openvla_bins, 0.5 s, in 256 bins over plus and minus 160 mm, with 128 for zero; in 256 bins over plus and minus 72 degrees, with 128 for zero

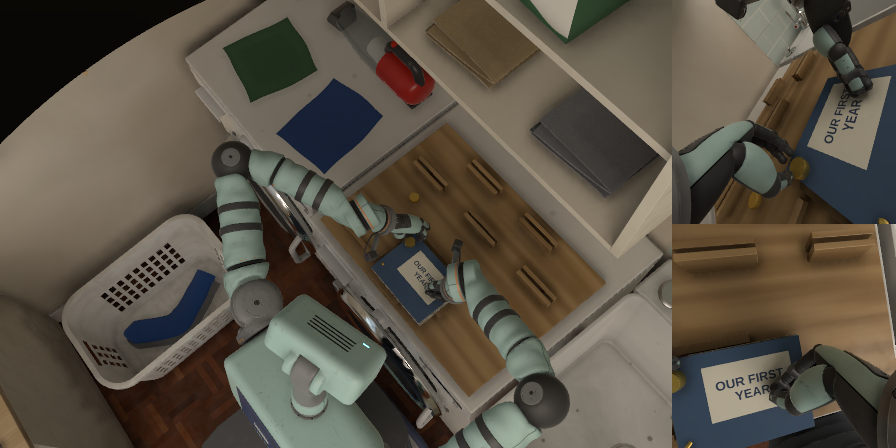R 211 145 1618, -65 0 76, 68 46 57, 0, tips 13 33 103, 18 41 105, 4 36 103. L 172 31 1663, 15 35 92, -97 25 6, 13, tips 5 -32 101, 20 -57 106, 6 -58 105. Base. Camera 2485, -13 -36 -92

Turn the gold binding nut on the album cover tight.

128 128 128 128 128 128 0 128 128 128 128 128 128 128 128 128 128 128 128 128 128 128 105 130 128 128 128 129 128 128 128 128 128 128 128
